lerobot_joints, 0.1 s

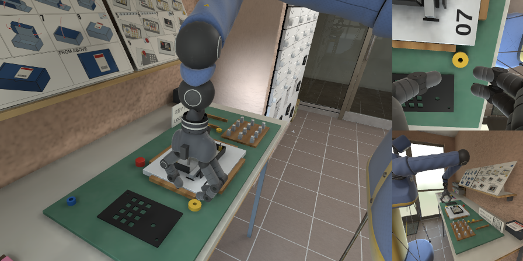R joints 103 15 -113 125 -67 -1 17, 532 36 79, -1 0 -100, -100 -1 1, 48, tips 0 -38 163, 15 33 160, -15 33 161. Torso joints 715. Base. Camera 289 493 522, 41 -79 -46, -87 -49 6
{"j1.pos": 102.7, "j2.pos": 14.8, "j3.pos": -113.3, "j4.pos": 124.7, "j5.pos": -66.8, "j6.pos": -0.6, "j7.pos": 16.7, "grip.pos": 31, "thumb_x.pos": 0.0, "thumb_y.pos": -37.7, "thumb_z.pos": 163.4, "index_x.pos": 15.2, "index_y.pos": 32.5, "index_z.pos": 160.3, "middle_x.pos": -15.2, "middle_y.pos": 32.7, "middle_z.pos": 160.6, "t1.pos": 715.2, "forward.pos": 0.0, "left.pos": 0.0, "turn_left.pos": 0.0}

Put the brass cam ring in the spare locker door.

{"j1.pos": 101.4, "j2.pos": 14.7, "j3.pos": -114.1, "j4.pos": 124.1, "j5.pos": -66.4, "j6.pos": -2.1, "j7.pos": 16.1, "grip.pos": 29, "thumb_x.pos": 0.0, "thumb_y.pos": -37.9, "thumb_z.pos": 165.4, "index_x.pos": 15.2, "index_y.pos": 30.6, "index_z.pos": 159.8, "middle_x.pos": -15.2, "middle_y.pos": 30.9, "middle_z.pos": 160.1, "t1.pos": 715.2, "forward.pos": 0.0, "left.pos": -0.1, "turn_left.pos": 0.0}
